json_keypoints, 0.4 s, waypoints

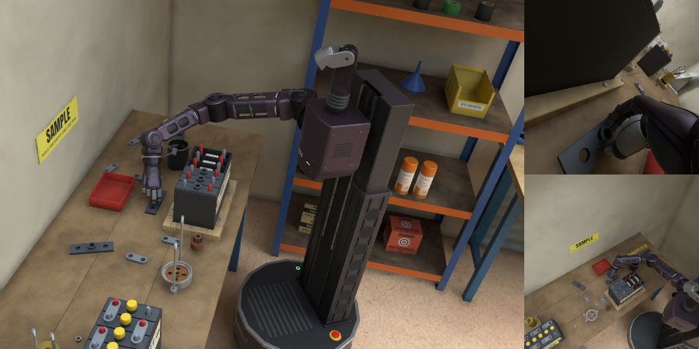R 577 -148 801, 0 0 -100, 17 99 0, 20, tips 13 22 105, 20 55 106, 5 55 106, -8 33 56, -18 33 50. Base. Camera 891 1265 2011, -36 -72 -59, -93 35 13
{"arm": {"points": [576.8, -148.4, 920.7, 573.9, -168.1, 800.7, 580.6, -128.6, 800.7], "thumb": [12.6, 22.4, 104.9], "index": [20.2, 55.1, 105.9], "middle": [5.4, 55.1, 105.6], "ring": [-8.3, 33.4, 55.7], "little": [-17.7, 32.5, 50.4]}, "base": [0.0, 0.0, 0.000]}

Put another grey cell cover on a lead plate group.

{"arm": {"points": [576.6, -148.3, 926.0, 574.9, -159.5, 806.1, 578.7, -137.6, 806.0], "thumb": [14.6, 40.8, 98.4], "index": [19.0, 46.0, 102.3], "middle": [5.1, 46.4, 102.0], "ring": [-8.2, 33.8, 51.7], "little": [-16.8, 32.5, 47.6]}}
